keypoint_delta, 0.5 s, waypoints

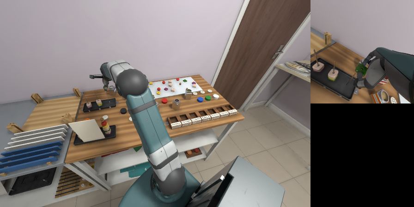R -358 505 690, -27 96 -5, -24 -1 97, 17, tips 17 24 107, 18 67 108, 6 45 63. Base. Head -42 44. Camera 1521, 0 69 72, 100 0 0

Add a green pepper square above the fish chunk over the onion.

R357491458503500503502500472t500502499i501494498m500500500 B500500500
